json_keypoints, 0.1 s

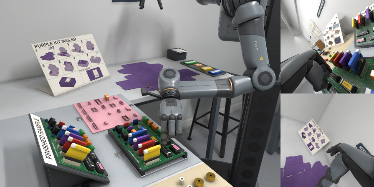R 508 -196 1239, 0 0 -100, 100 0 0, 96, tips 17 -13 122, 29 106 123, 6 107 125, -18 107 121. L 252 620 912, -10 39 -91, 25 -88 -41, 0, tips 23 -44 81, 23 -47 124, 6 -44 75, -13 -40 67. Base. Camera 159 1225 1342, 26 -88 -41, -96 -28 0
{"right": {"points": [507.9, -195.8, 1359.1, 449.8, -195.8, 1239.1, 565.8, -195.8, 1239.0], "thumb": [16.8, -12.7, 121.9], "index": [29.1, 106.0, 123.5], "middle": [5.6, 107.0, 124.6], "ring": [-18.0, 106.8, 121.1]}, "left": {"points": [263.6, 572.6, 1022.0, 254.0, 611.0, 908.3, 249.0, 628.6, 916.5], "thumb": [23.2, -43.6, 80.7], "index": [23.5, -47.1, 123.8], "middle": [5.6, -44.2, 74.8], "ring": [-13.1, -39.8, 66.8]}, "base": [0.0, 0.0, 0.000]}

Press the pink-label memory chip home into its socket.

{"right": {"points": [507.7, -196.2, 1358.8, 449.6, -196.2, 1238.8, 565.6, -196.2, 1238.8]}, "left": {"points": [263.5, 572.2, 1022.1, 253.9, 610.7, 908.4, 248.9, 628.3, 916.5], "thumb": [23.3, -44.1, 80.8], "index": [23.3, -46.8, 123.5], "middle": [5.6, -44.2, 74.7], "ring": [-13.0, -39.8, 66.7]}, "base": [0.0, 0.0, 0.001]}
